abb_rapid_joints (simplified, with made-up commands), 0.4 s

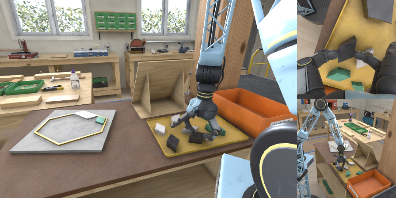R joints 50 27 -15 135 19 20 -63, 261 -406 914, 0 -1 -100, 95 -31 0, 38, tips 0 -33 158, 30 118 163, 0 29 160, -30 118 163. Torso joints 544. Base. Camera 197 210 1329, 41 -82 -39, -89 -45 1
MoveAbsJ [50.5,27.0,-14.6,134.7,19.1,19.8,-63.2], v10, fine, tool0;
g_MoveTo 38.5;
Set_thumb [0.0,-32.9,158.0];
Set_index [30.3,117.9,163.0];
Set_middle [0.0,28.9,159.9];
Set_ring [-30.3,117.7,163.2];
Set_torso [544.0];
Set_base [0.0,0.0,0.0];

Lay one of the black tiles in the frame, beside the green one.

MoveAbsJ [47.7,25.0,-16.0,134.2,17.4,22.2,-61.4], v60, fine, tool0;
g_MoveTo 23.4;
Set_thumb [0.0,-31.1,157.0];
Set_index [30.3,116.7,163.5];
Set_middle [0.0,26.5,158.9];
Set_ring [-30.3,111.9,166.9];
Set_base [0.4,0.0,0.0];
